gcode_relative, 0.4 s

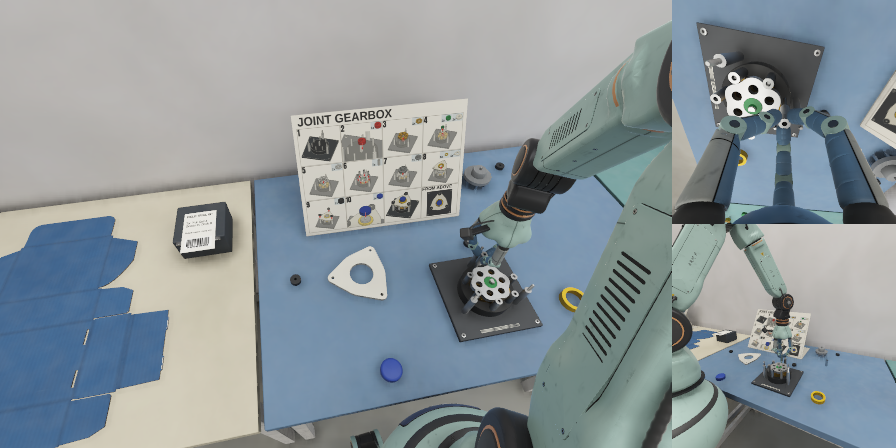R 343 -183 106, -2 1 -100, 93 -36 -2, 9, tips 0 -11 146, 11 6 146, -11 6 146. Base. Camera 43 197 700, 59 -11 -80, -18 -98 0

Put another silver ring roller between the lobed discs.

G91 G1 X0.7 Y0.3 Z-8.3 A0.0 B0.0 C0.0 S0.0
